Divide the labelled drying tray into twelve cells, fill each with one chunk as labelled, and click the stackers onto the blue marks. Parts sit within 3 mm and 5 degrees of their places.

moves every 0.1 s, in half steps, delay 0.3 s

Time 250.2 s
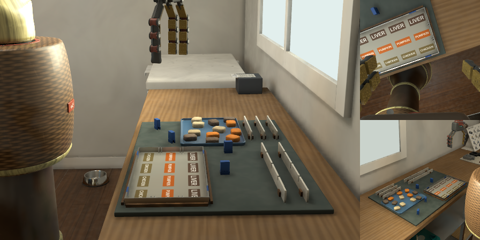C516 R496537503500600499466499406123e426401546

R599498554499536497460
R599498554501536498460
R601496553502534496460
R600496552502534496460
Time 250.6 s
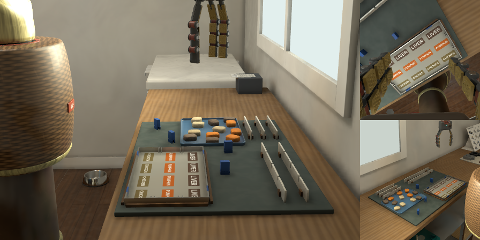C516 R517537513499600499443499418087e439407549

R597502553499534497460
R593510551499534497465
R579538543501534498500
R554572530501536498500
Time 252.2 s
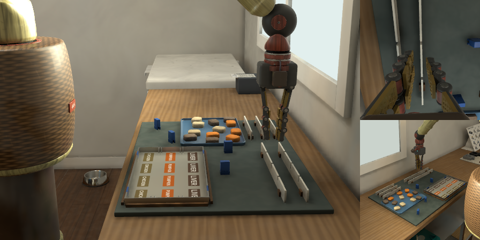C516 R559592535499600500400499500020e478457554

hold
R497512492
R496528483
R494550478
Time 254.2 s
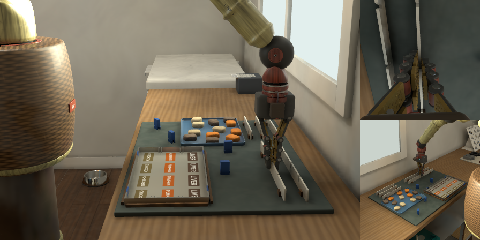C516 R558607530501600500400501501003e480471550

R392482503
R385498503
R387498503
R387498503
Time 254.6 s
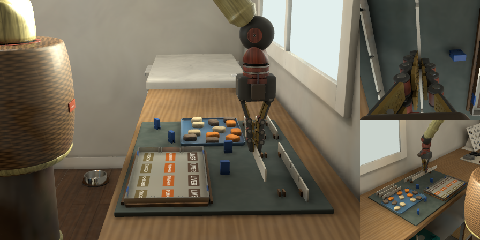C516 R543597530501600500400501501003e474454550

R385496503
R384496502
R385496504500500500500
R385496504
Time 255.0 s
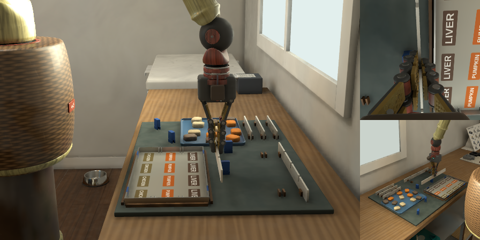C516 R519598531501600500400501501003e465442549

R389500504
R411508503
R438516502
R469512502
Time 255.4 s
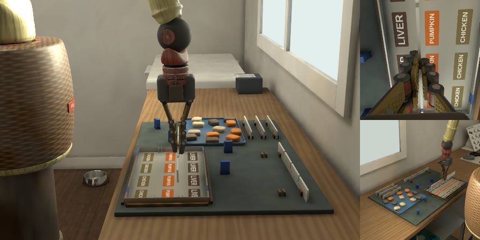C516 R495597531502600500400502501003e456434547

hold
hold
hold
hold
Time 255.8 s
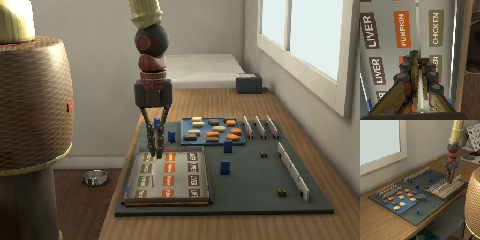C516 R484601531501600500400501501003e452433545

hold
R497496501
R497494501
hold
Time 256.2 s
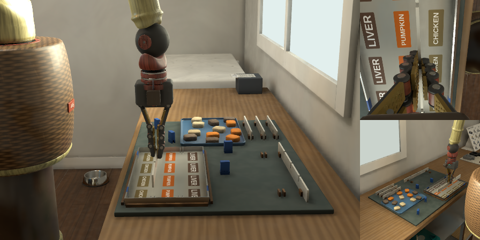C516 R484600531501600500400501501003e452433545

hold
hold
R497516497
R499534493501502498500
R498532495
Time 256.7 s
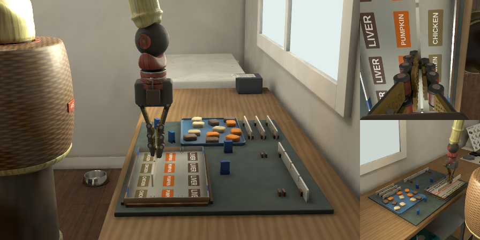C516 R484600531501600500400501501003e452433545

R501514498
R495502502
R492500503
R490500502
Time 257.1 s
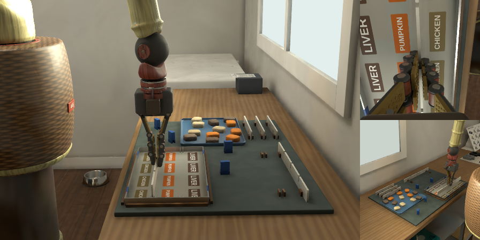C516 R484606530502600500400502502003e454438543

hold
R495500502
R499500502
R501500503
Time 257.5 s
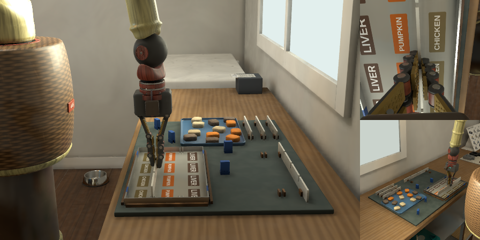C516 R483606530502600500400502501003e454438543

R504500502
R500502500
R497504501
R497506501
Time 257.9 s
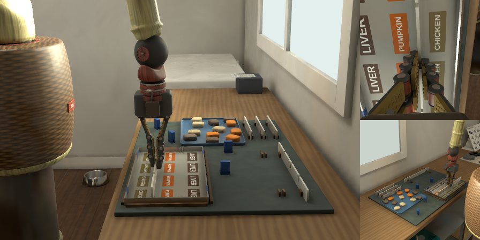C516 R484607530501600500400501502003e454439543

R497508501
R497508501
R497506501
hold
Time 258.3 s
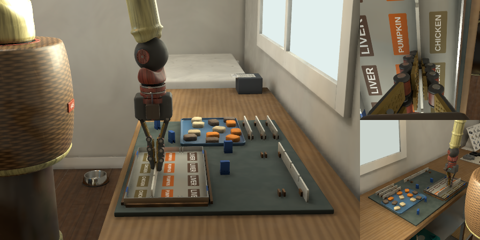C516 R484609530502600500400502502003e455440542

hold
R497504501500500500514
hold
hold
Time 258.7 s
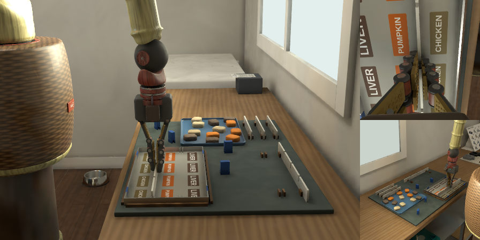C516 R484610530502600500400502501003e455441542

hold
hold
hold
R497478501
R497448501
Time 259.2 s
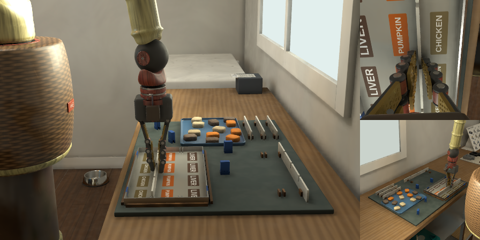C516 R484610530502600500400502501016e456441542

R514424502
R540414504
R572430505
R598464505
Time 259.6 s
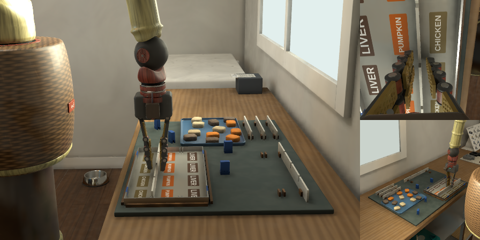C516 R484606530502600500400502501020e454438543

R611492505
R616500505
R615496506500500500500
R611494507
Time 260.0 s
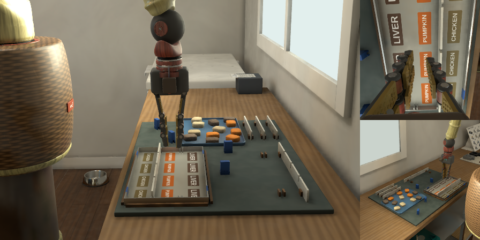C516 R497593531502600500400502501020e454431548

R611494507
R611498507
R612498507
R611498505
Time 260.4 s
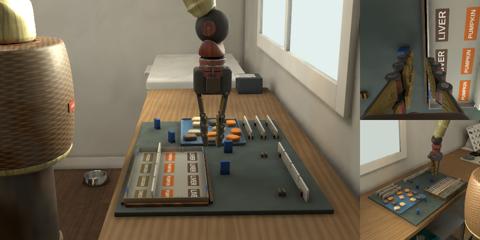C516 R522593532500600500400500501020e464439550

R613498506
R611498507498500499500
R596502505
R573510503
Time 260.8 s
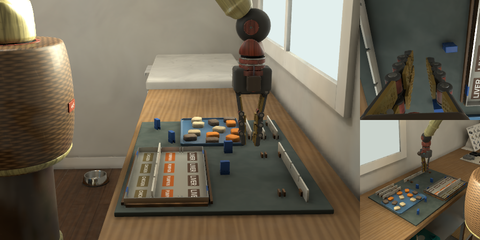C516 R547593533500600500400500501020e473451552

R542512503
R515504500
R500496500
hold
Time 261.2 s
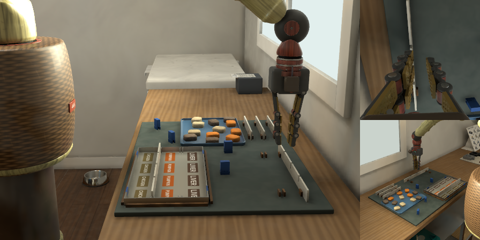C516 R568594534499600500400499501020e481468554

hold
R498516488
R499536478
R495554476
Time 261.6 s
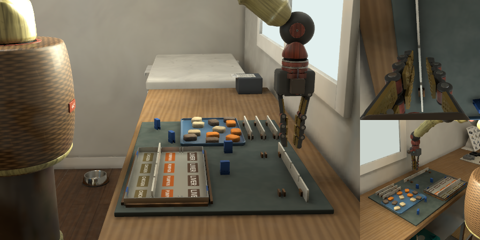C516 R570595534500600500400500501020e482471554

R498554484
R496544494501500498500
R496528500501500498480
R495510502
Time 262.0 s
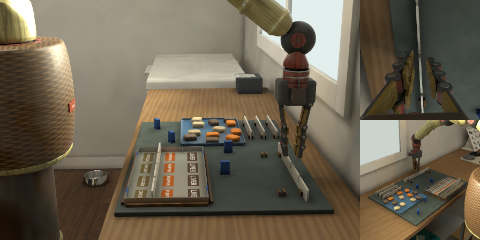C516 R571604530500600500400500501020e483481551

R497502503
hold
hold
hold
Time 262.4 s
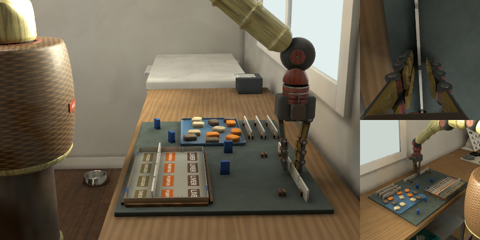C516 R571610530500600500400500501020e483484551

hold
R496496500
hold
hold
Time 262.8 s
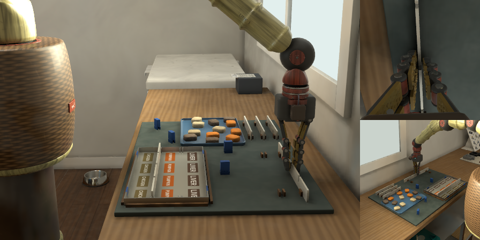C516 R571610530501600500400501501004e483485551

hold
R497470501
R493446501
R470432500
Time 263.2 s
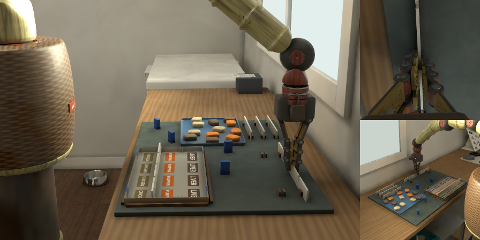C516 R571610530501600500400501501004e483485551

R436440501
R410460500
R393482501
R385498503
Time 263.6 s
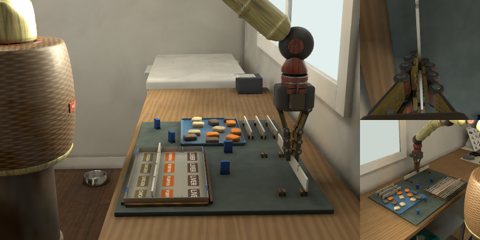C516 R568602529501600500400501501003e482474551

R388498502
R388496502
R386496501500500500500
R386496501
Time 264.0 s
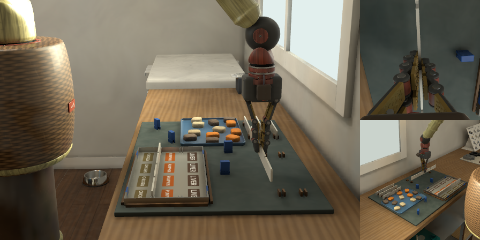C516 R547597530502600500400502501003e474455550

R386496501
R388500502
R394506502
R417520501502500501500
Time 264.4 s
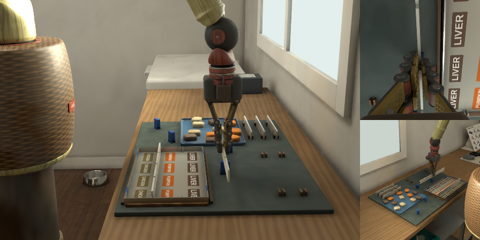C516 R523598530502600500400502501003e465443549

R447528501
R475520502
R493506501
hold
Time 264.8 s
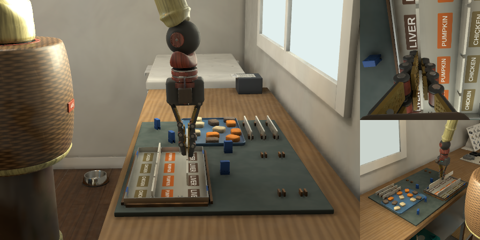C516 R502600530503600500400503501003e458437546

hold
R499504502
R501514503
R501516503
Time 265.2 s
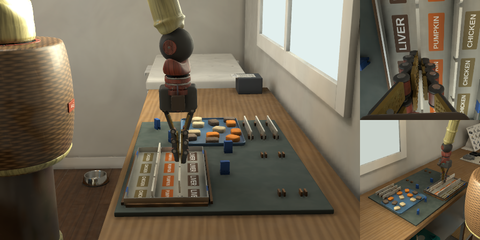C516 R499603530502600501400502501003e458439545

R499510502
hold
R494498499497498501500
R493498501
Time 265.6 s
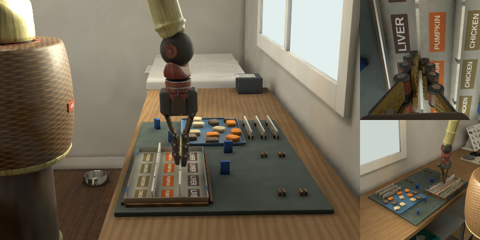C516 R499606530502600501400502502003e459442545

R493500501
R497500503500500500500
R499500502
hold
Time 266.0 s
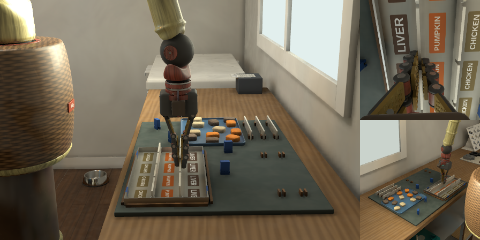C516 R499607530502600500400502501003e459442545

R502498501
R502502501
R497504501
R497508501
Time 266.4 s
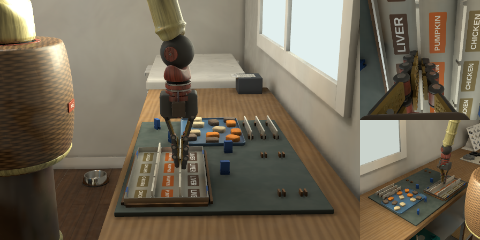C516 R499607530501600500400501501003e460443545

R497508501
R497508501
R497504501
hold
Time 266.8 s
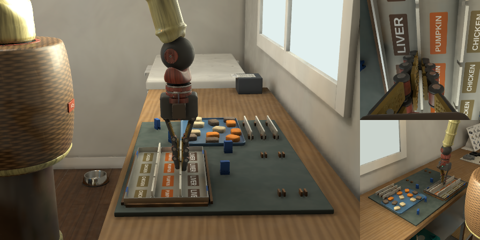C516 R499609530502600500400502501003e460444545

hold
R497504501500500500514
hold
hold
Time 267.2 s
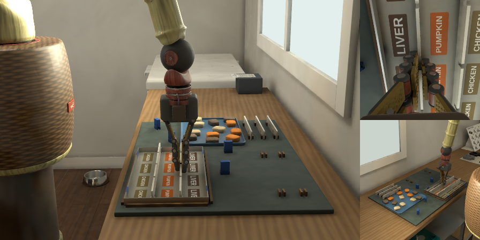C516 R499610530502600500400502501003e461445545

hold
hold
hold
hold
hold
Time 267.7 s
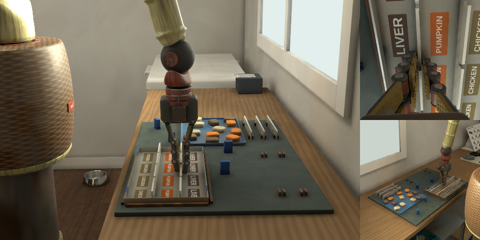C516 R499611530502600500400502501011e461445544

R497480503
R499452502
R509430515
R523424536
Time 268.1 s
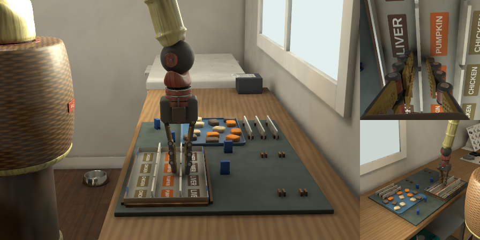C516 R499610530502600500400502501020e461445544

R538440562
R552468581
R558490593
R562498594
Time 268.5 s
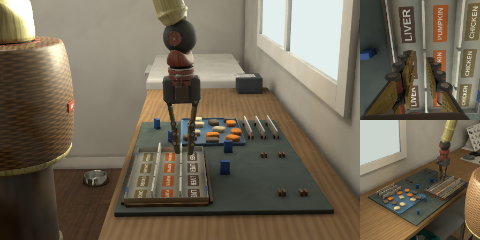C516 R503597535502600500400502501020e457436549

R560498592
R559498591
R556496592
R559496591
